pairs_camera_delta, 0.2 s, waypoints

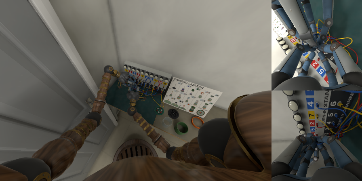R -14 -46 935, 6 -78 62, -72 40 57, 5, tips 0 -13 179, 14 0 179, 0 11 179, -10 2 179. L -23 -83 946, 74 33 58, -55 79 26, 21, tips 0 21 179, 16 -1 176, 0 -20 179, -21 1 178. Base. Head -10 54. Camera 905, 0 -58 -81

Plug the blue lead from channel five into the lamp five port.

R: position x=-1 y=-1 z=+0 rotation rx=+0.0 ry=+0.0 rz=-0.1 grip=-5 thumb thumb_x=+0 thumb_y=+23 thumb_z=-15 index index_x=-33 index_y=+0 index_z=-24 middle middle_x=+0 middle_y=-32 middle_z=-23 ring ring_x=+32 ring_y=-1 ring_z=-24 | L: position x=+1 y=+0 z=-1 rotation rx=+0.0 ry=+0.1 rz=+0.1 grip=+1 thumb thumb_x=+0 thumb_y=+0 thumb_z=+0 index index_x=+12 index_y=+3 index_z=+5 middle middle_x=+0 middle_y=+0 middle_z=+0 ring ring_x=+0 ring_y=+0 ring_z=+0 | head pan=+0.0 tilt=-0.1
